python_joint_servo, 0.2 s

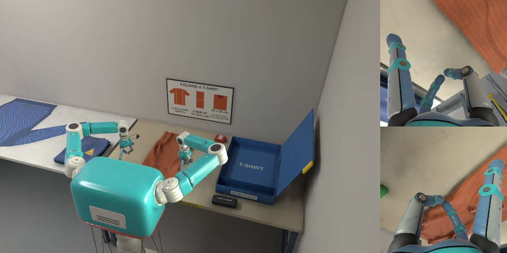R joints 93 56 -87 103 94 -75 -24, 481 -196 119, 8 0 -100, 1 100 0, 0, tips 0 -9 119, 93 0 111, 0 5 117, -95 0 110. L joints 82 57 -73 103 -88 87 -28, 465 215 117, 0 1 -100, -1 -100 -1, 3, tips 0 10 119, 91 0 113, 0 -6 118, -94 0 110. Torso joints 400. Base. Camera -917 -684 1456, 78 25 -58, 30 -95 -1
right.servo_j([1.621, 0.974, -1.526, 1.791, 1.642, -1.317, -0.427])
right.gripper.move(0.000)
right.move_thumb(0.000, -0.009, 0.119)
right.move_index(0.093, 0.000, 0.111)
right.move_middle(0.000, 0.005, 0.117)
right.move_ring(-0.095, 0.000, 0.110)
left.servo_j([1.431, 0.992, -1.281, 1.795, -1.533, 1.512, -0.489])
left.gripper.move(0.003)
left.move_thumb(0.000, 0.010, 0.119)
left.move_index(0.091, 0.000, 0.113)
left.move_middle(0.000, -0.006, 0.118)
left.move_ring(-0.094, 0.000, 0.110)
torso.move(0.400)
base.move(0.000, 0.000, 0.000)

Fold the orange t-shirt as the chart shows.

right.servo_j([1.610, 0.914, -1.528, 1.757, 1.640, -1.316, -0.407])
right.gripper.move(0.011)
right.move_thumb(0.000, -0.016, 0.123)
right.move_index(0.096, 0.000, 0.108)
right.move_middle(0.000, 0.016, 0.123)
right.move_ring(-0.096, 0.000, 0.109)
left.servo_j([1.438, 0.923, -1.290, 1.767, -1.550, 1.507, -0.449])
left.gripper.move(0.006)
left.move_thumb(0.000, 0.016, 0.123)
left.move_index(0.094, 0.000, 0.111)
left.move_middle(0.000, -0.016, 0.123)
left.move_ring(-0.095, 0.000, 0.109)
